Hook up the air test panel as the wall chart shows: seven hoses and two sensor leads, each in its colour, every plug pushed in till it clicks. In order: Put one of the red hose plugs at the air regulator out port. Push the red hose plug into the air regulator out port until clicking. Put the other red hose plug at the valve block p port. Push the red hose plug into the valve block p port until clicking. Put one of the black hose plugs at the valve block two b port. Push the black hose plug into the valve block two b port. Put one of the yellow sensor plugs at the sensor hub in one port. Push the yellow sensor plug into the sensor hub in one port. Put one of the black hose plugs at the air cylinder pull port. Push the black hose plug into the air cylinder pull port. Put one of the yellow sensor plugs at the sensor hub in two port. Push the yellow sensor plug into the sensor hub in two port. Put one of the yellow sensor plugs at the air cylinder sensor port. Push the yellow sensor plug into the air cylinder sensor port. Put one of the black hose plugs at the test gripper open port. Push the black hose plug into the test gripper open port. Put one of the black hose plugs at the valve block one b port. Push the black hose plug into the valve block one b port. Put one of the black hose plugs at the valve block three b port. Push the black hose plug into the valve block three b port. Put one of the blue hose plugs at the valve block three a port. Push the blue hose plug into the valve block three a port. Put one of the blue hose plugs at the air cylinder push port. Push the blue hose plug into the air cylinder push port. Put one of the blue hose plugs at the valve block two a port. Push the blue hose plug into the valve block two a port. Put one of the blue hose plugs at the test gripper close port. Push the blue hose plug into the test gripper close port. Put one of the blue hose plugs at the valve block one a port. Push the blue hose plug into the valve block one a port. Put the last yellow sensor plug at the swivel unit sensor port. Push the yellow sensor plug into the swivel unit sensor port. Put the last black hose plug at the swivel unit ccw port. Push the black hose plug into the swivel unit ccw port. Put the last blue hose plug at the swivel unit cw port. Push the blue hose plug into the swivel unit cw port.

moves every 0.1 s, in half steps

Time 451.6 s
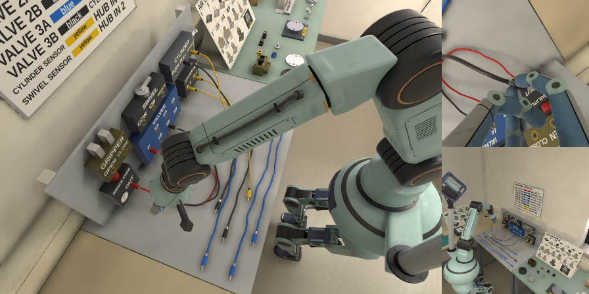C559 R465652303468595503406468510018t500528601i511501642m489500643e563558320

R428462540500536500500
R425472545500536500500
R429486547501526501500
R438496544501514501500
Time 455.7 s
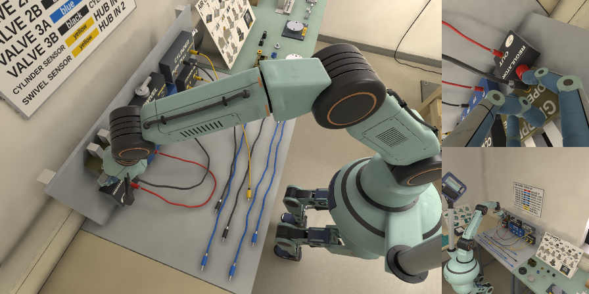C559 R438647319460591512413458526033t500528601i521508643m479508643e548572322

Ri495501503m504501503
Rt500500501i497500502m503500502
Ri499501502
Rt500500502
Rt500500501m501501501
R501500499
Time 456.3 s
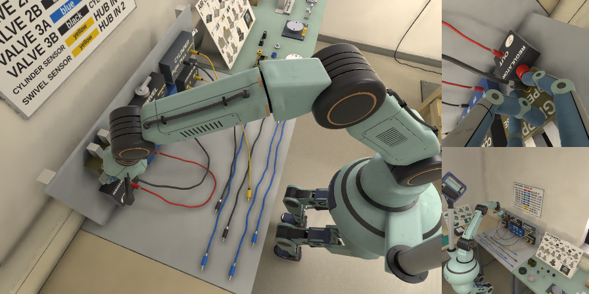C559 R438647319460591512413458526029t500528602i517510646m483509646e548572322

R510502496500506500500
R519504494500512500500
R519504494
R512504495
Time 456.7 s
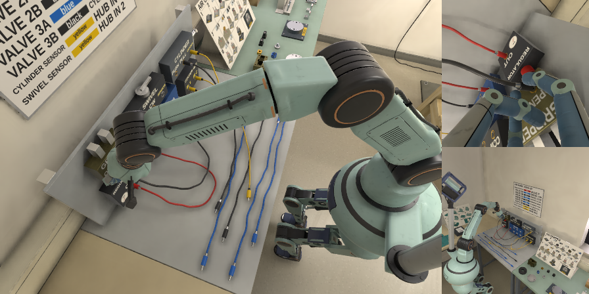C559 R441648318461591514414458530029t500528602i517510646m483510647e550570321

hold
hold
R501500501
hold
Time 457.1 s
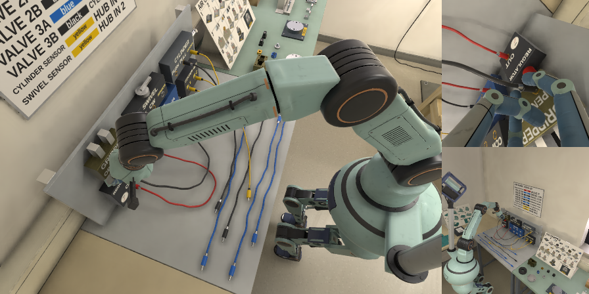C559 R442648318461591514414458530029t500528602i517510646m483510647e550570321

Ri492495500m508495500
Ri491495500m510494499
Ri490494499m510494498
Ri488494497m510494497
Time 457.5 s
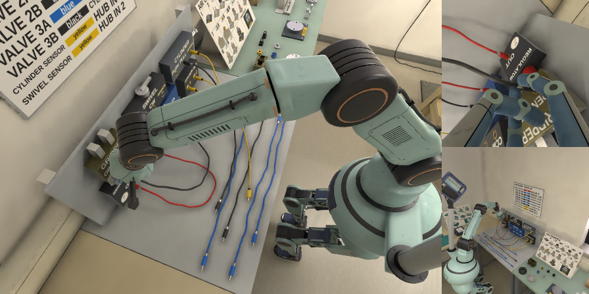C559 R442648318461591514414458530018t500528602i511505647m490505647e550570321

Ri487495496m513494495
Ri485495494m515494493
Ri481496491m518494491
Ri479496488m520494488
Rt500500498i478498488m521495488
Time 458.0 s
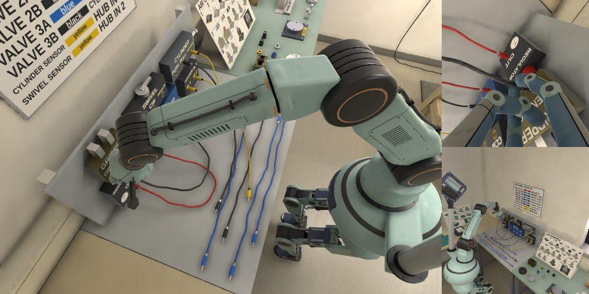C559 R442648318461591514414458530016t500528601i509503648m491503648e550570321

hold
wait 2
R496500501
R491500503
R486500505
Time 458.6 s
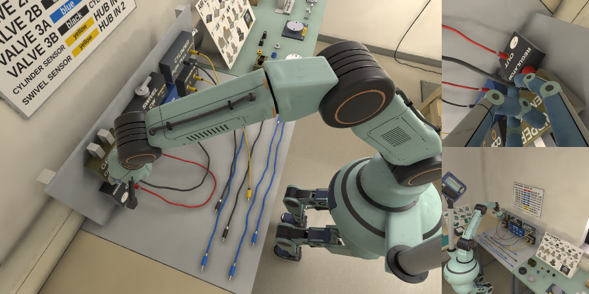C559 R441648318461591514414459530015t500528600i509501647m491501647e550570321

R481500506
R478500509
R477500508t500500502i493509498m506509498
R477500508t500499500i492513498m508513498
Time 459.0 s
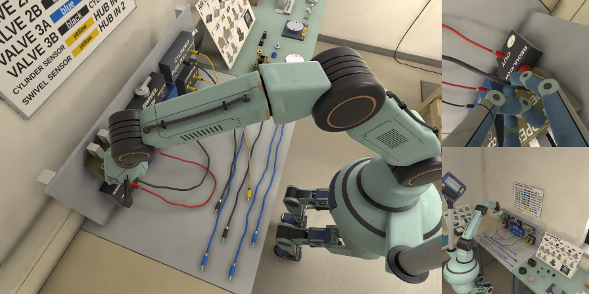C559 R439648318461591514414459530017t500528601i510495645m491496644e547573321

R478500509t500500499m507514499
R481500509t500500499i491513499m508513500
R483500508m509513501
Ri490513501m509513502
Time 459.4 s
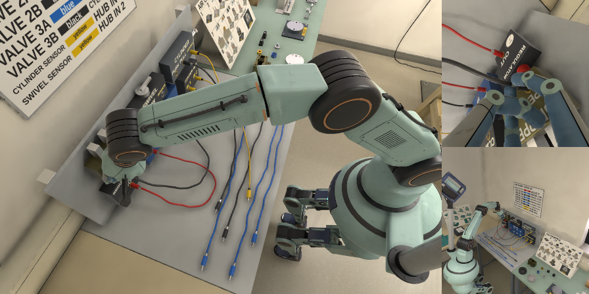C559 R438647319462591514414459530016t500528600i510496644m491497644e546574321

hold
R490502504
R500502500
R511504498
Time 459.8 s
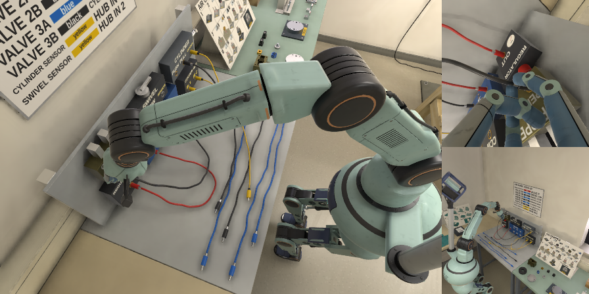C559 R440647318461591514414459530015t500528601i510500647m491501647e547573321

R517502495
R510502496
Ri491496495m506495495
R500500500i489493493m507491494
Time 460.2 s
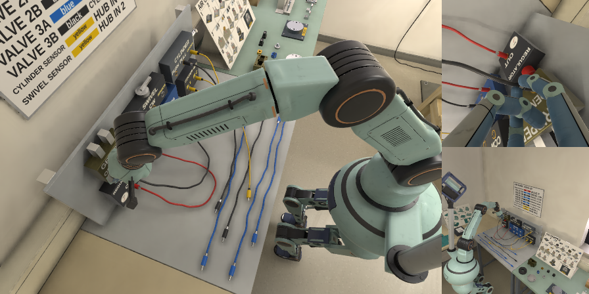C559 R441648318461591514414458530019t500528600i510507648m491507648e550570321

Rm507492494
Rt500500501i503503498m496502498
Ri508507499m492506499
Rt500500502i507507499m493507499
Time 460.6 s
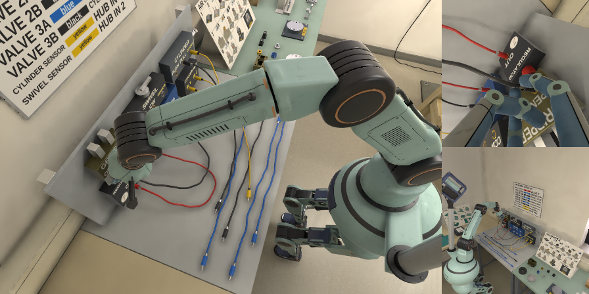C559 R442648318461591514414458530025t500528601i514510646m486508646e550570321

Ri509506501m492506501
Ri504501501m497502501
Ri501499501m499499501
Ri499498500
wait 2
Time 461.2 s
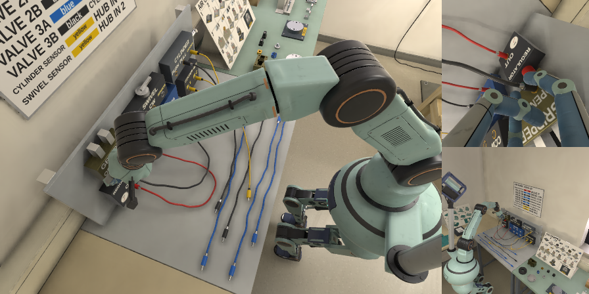C559 R442648318461591514414458530031t500528603i518511647m482511647e550570321

hold
R510480496
R520460492
R531450490500490500500
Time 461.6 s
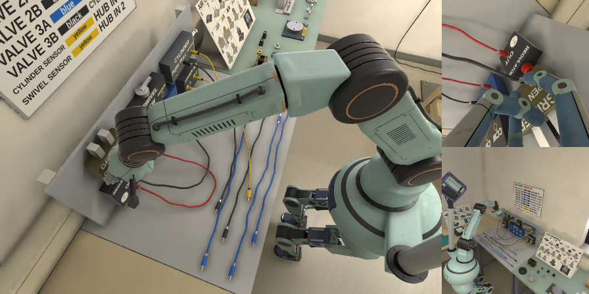C559 R444642317460591514414458529031t500528603i518511647m482510647e552567321

R540454487500478497500
R549462485499470496500
R556478484499466496500
R557498482500464497500
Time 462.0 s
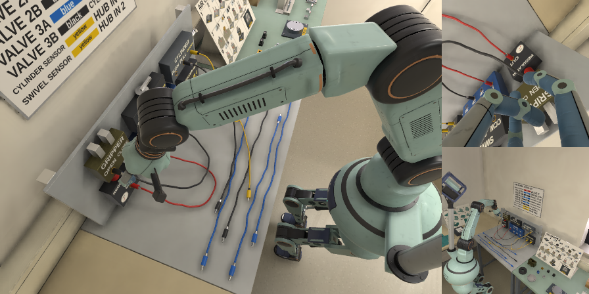C559 R455635313460591504409460509031t500528603i518511647m482510647e563558323

R559516481500464497500
R554532482499462496500
R549540485499464496500
R544544486500464497500
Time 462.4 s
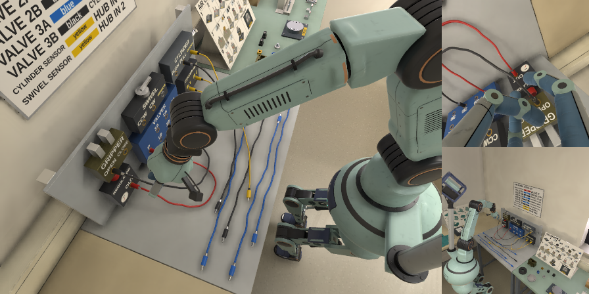C559 R467643309462592493409461484031t500528603i518511647m482510647e570553325

R544546486500464497500
R543548487500464497500
R542550486502464496500
R540552487502462496500
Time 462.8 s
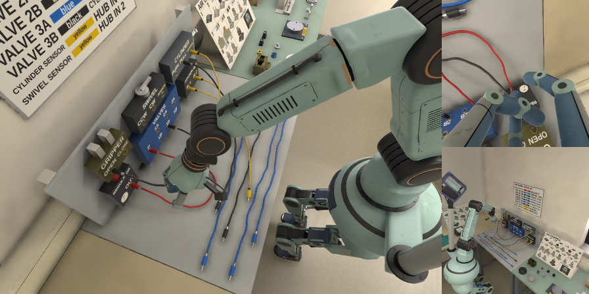C559 R475652306466593485415463462031t500528603i518511647m482510647e572552326

R542550486500462497500
R542548486500464497500
R543546485500464497500
R543548485500462497500
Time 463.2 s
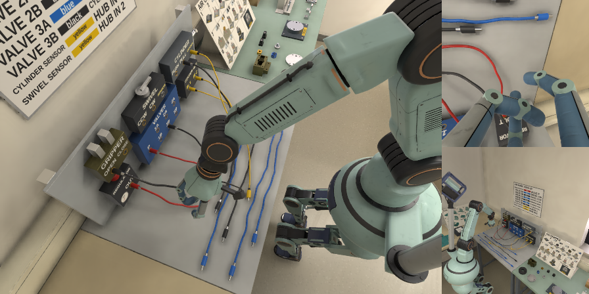C559 R486664303473593476430464438031t500528603i518511647m482510647e571552327

R543546485503464497500
R546544485503464497500
R547544483501462499500
R546544485501462499500
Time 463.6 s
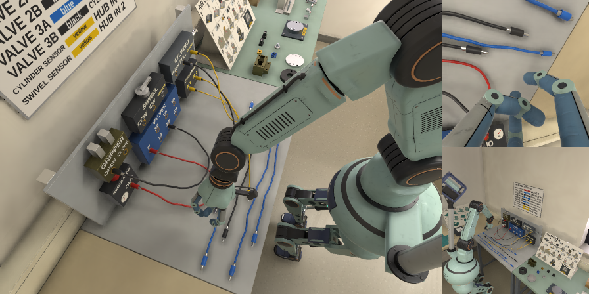C559 R495672300480594472447466422031t500528603i518511647m482510647e570553327

R544542483501464499500
R542536483501468499500
R539530486501472499500
R533524488501482499500
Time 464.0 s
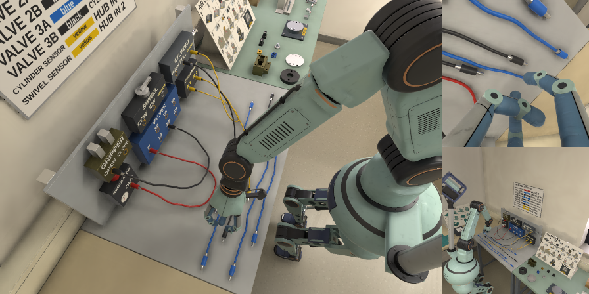C559 R505681296489595470469467411031t500528603i518511647m482510647e567555326

R526520490500492497500
R516512493
R504504499500500500500
hold
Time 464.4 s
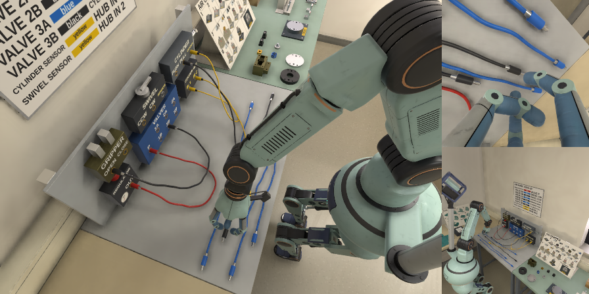C559 R508683295490595469470468410031t500528603i518511647m482510647e567555325

hold
R501516501500504500500
R501532501500508500500
R500540503500508500500
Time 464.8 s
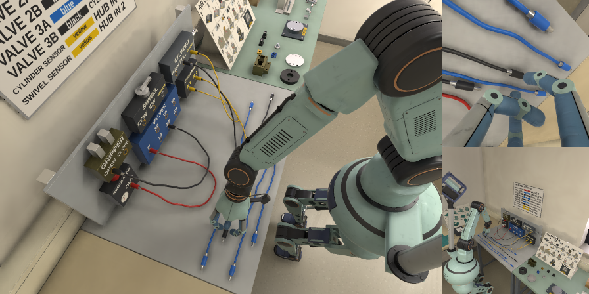C559 R508687295489595470467468411031t500528603i518511647m482510647e565557325

R501540501
R500534500500500500500
R500528500
R500518500
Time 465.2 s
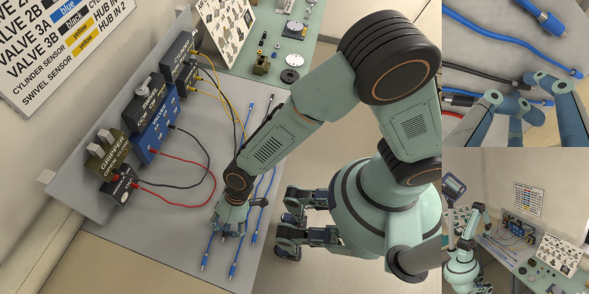C559 R508694295489595470466468412031t500528603i518511647m482510647e560561324

R500510500
R500504500
Ri500499500m499500500
Ri499498499m499500499
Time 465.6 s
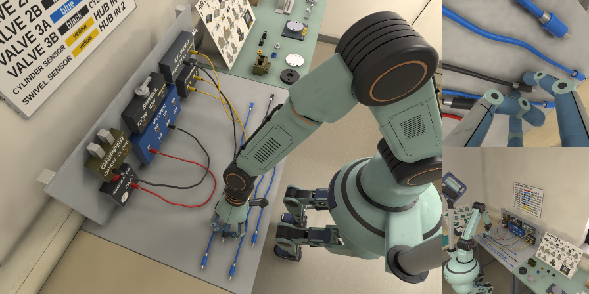C559 R508695295489595470466468412031t500528603i518511647m482511646e559561324

Ri499497499
Ri499496499
R500500500m499499500
R500496500i500495500m500500501
Ri501496500
Ri501500501
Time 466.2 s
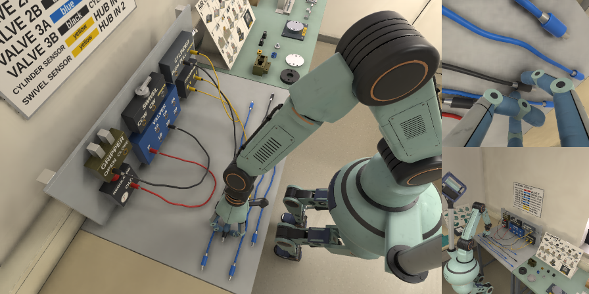C559 R508694295489595470466468412030t500528603i518507646m481511647e559561324

Ri500503501
hold
Ri500503500
hold
hold
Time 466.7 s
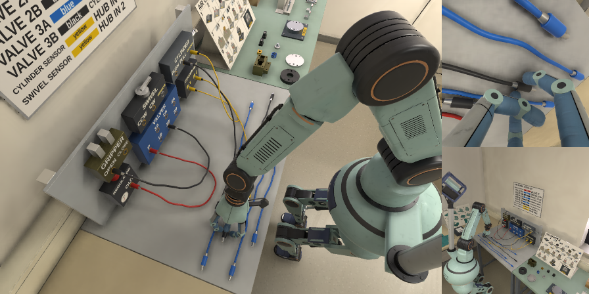C559 R508694295489595470466468412031t500528603i518510647m481511647e559561324

hold
hold
Ri490494500m510494500
Ri482490490m518490490
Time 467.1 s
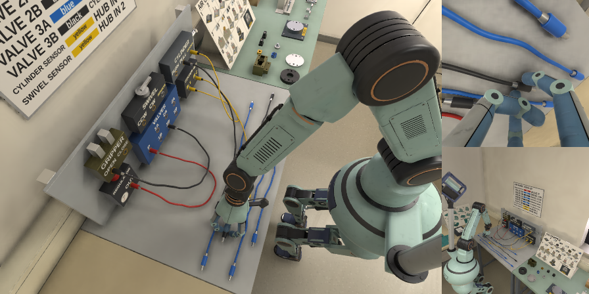C559 R508694295489595470466468412025t500528603i514508647m486508647e559561324

Ri482490490m518490490
Ri482491489m518491489
Ri481495488m520495488
Ri480497488m521498488
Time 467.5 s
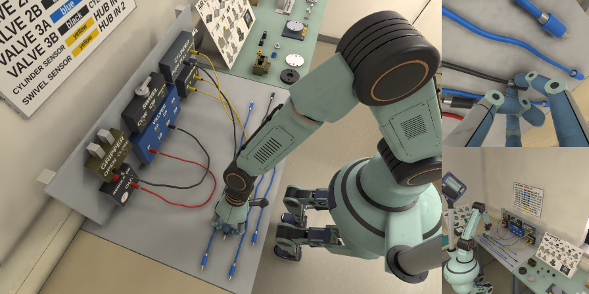C559 R508694295489595470466468412018t500528603i511501644m489501643e559561324

Rt500500499i480499488
Ri480499489m520499489
Rt500500499
hold
hold
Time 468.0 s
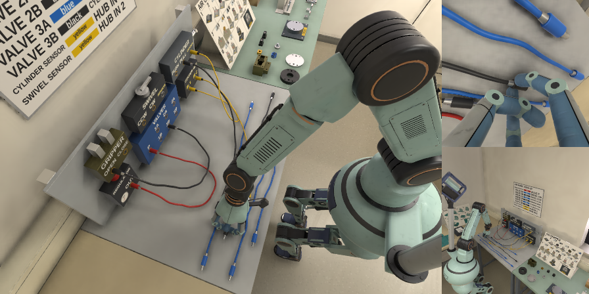C559 R508694295489595470466468412018t500528601i511501643m489501643e559561324

R500476500
R500450500500502500500
R503428503500512500500
R507414507500522500500
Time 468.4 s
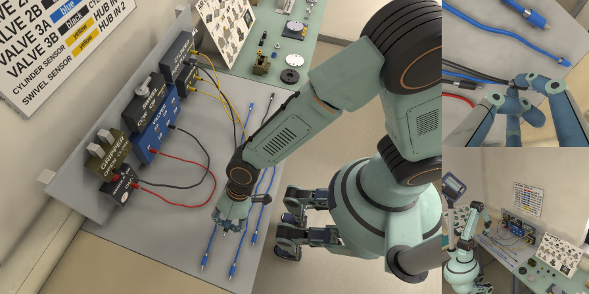C559 R508682296487595471461468414018t500528602i511501643m489501643e566555325

R516408520500530500500
R526412533500536500500
R533428554500538500500
R537444572500538500500
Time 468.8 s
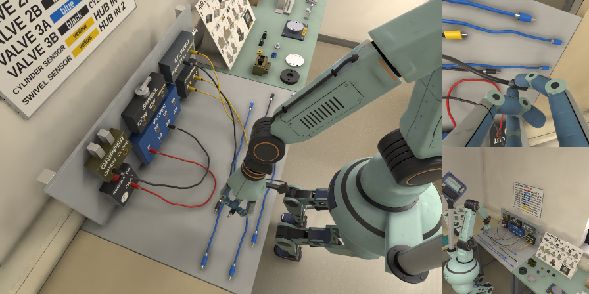C559 R514665305479594475440467427018t500528601i511501643m489501643e586545329

R538458585500538497500
R532468590500540497500
R514474594501540499500
R491474593501538499500
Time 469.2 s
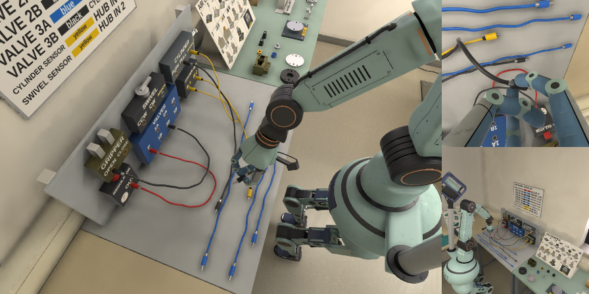C559 R518658325473594482421467448018t500528601i511501643m489501643e600541331

R463478589501538499500
R439482581503538500500
R424488568503540500500
R417494561500540500500
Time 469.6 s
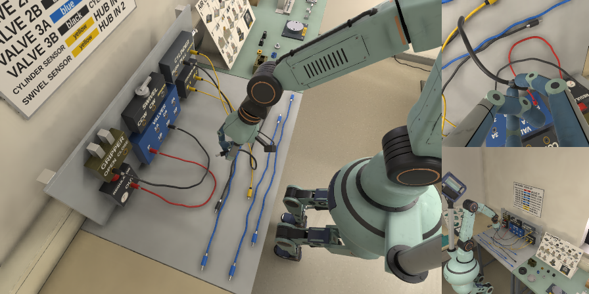C559 R505654341469595490409468473018t500528601i511501643m489501643e595543333

R413502556500540500500
R412510555501538501500
R413522551503538503500
R415536549501540501500
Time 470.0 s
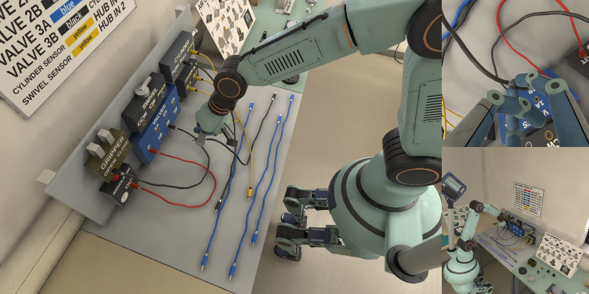C559 R486657353468595500405468500018t500528601i511501643m489501643e579549336

R419550545501540501500
R424562541501538501500
R428570537501538501500
R432572533501534501500
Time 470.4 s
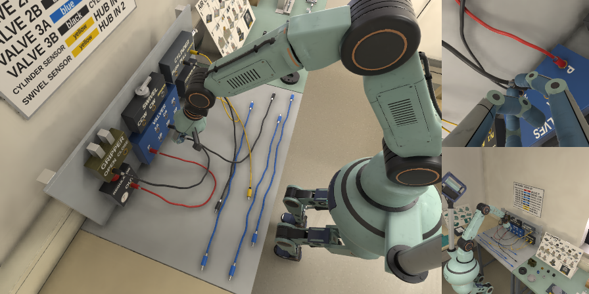C559 R470670362470595509409469527018t500528602i511501643m489501643e562560340

R442572529501520501500
R451570524
R465558516
R478542509
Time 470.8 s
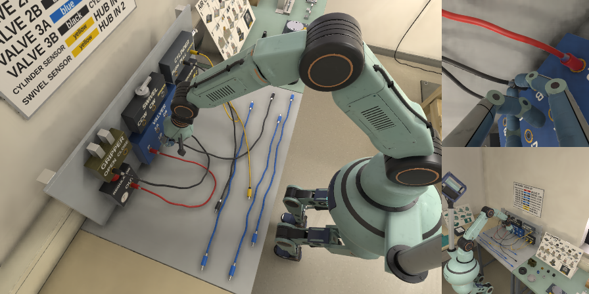C559 R461683366470595511411469532018t500528601i511501643m489501643e550573343

R490522504
R499508501
hold
hold
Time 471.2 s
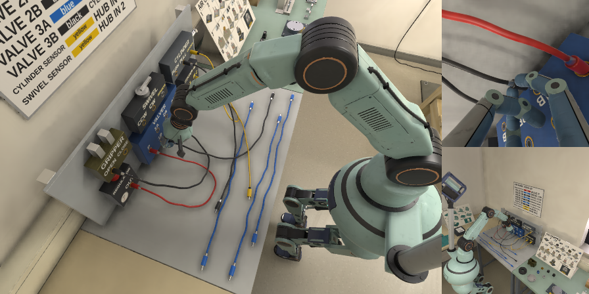C559 R461685366470595511411468532018t500528601i511501643m489501643e548575344

hold
hold
hold
hold
R497500500
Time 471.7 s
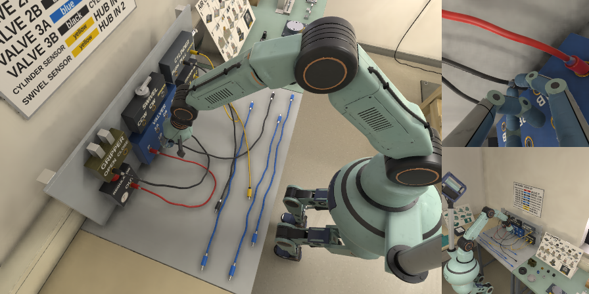C559 R461685366470595511411468532018t500528601i511501643m489501643e548575344

R493498501
R490498504
R490498504
R490500504
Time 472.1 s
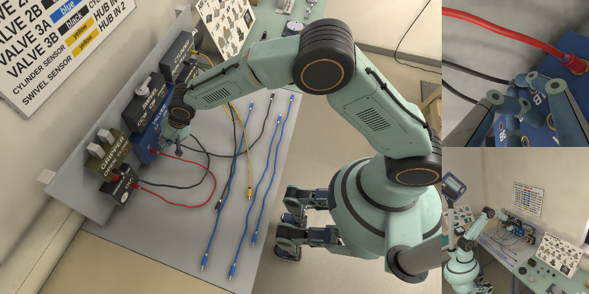C559 R459685367470595511411468532018t500528601i511501643m489501643e547576344

R490500504
R491500505
R490500504500500503500
R490500504503500506500
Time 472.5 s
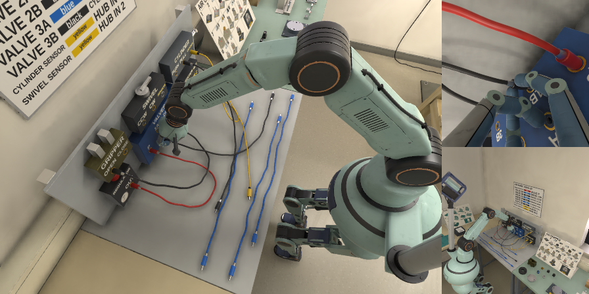C559 R457685368469595511411468532018t500528602i511501643m489501643e546577344

R490500504503500509500
R491500503504500510500
R496500501504500510500
R501500499503500509500
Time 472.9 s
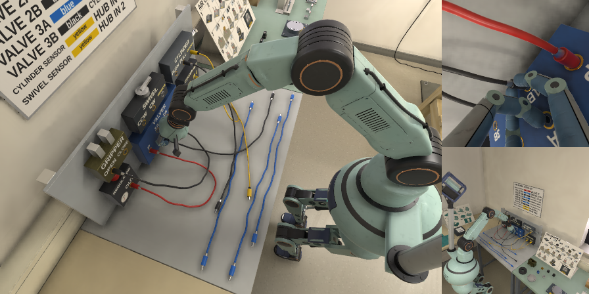C559 R456685368464593513413462531018t500528601i511500643m489500643e547576344

R504500499501500507500
R504500499501500504500
hold
hold
